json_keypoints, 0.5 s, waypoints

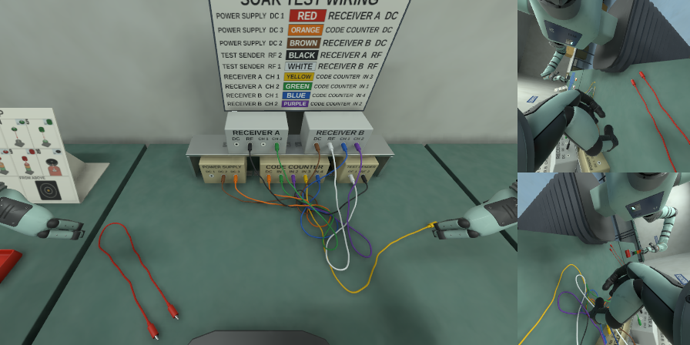R 331 -355 198, 32 12 -94, -33 94 0, 8, tips 14 25 90, 15 54 91, 5 36 63. L 329 350 202, 32 -12 -94, 34 94 0, 8, tips 15 -24 91, 15 -54 92, 6 -36 62. Base. Head 0 39. Camera 150 -2 554, 68 0 -73, 0 -100 0
{"right": {"points": [292.7, -369.1, 310.7, 335.8, -368.1, 197.8, 326.4, -341.6, 197.9], "thumb": [14.2, 24.6, 90.1], "index": [14.7, 54.3, 91.4], "middle": [5.2, 36.5, 62.8]}, "left": {"points": [290.4, 363.8, 314.8, 333.8, 363.2, 202.0, 324.2, 336.4, 202.1], "thumb": [15.1, -24.3, 90.5], "index": [14.8, -54.5, 91.8], "middle": [5.5, -36.1, 62.1]}, "base": [0.0, 0.0, 0.000], "head": [0.000, 0.681]}

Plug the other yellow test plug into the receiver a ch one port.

{"right": {"points": [335.4, -409.7, 264.4, 371.3, -436.3, 151.7, 379.9, -403.3, 151.8], "thumb": [14.2, 20.6, 90.1], "index": [13.7, 58.3, 91.4]}, "left": {"points": [290.4, 366.0, 313.9, 333.7, 365.1, 201.2, 324.2, 338.6, 201.2], "thumb": [15.3, -24.3, 89.9], "index": [14.7, -53.8, 91.0], "middle": [5.5, -36.2, 62.2]}, "base": [0.0, -0.3, 0.000]}
